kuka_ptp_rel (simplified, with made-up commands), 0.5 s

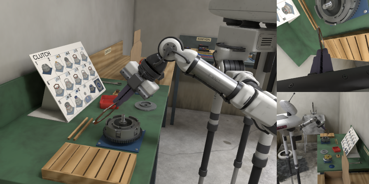R joints -76 81 64 117 93 78 98, 749 96 150, 55 -31 -77, -50 62 -61, 2. Torso joints 601. Base. Camera 954 712 424, -38 -86 -35, -92 38 6

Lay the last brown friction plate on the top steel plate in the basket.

PTP_REL {A1 -8.48, A2 -21.48, A3 -0.47, A4 3.73, A5 -12.01, A6 -6.87, A7 19.29}
GRIP(0.2)
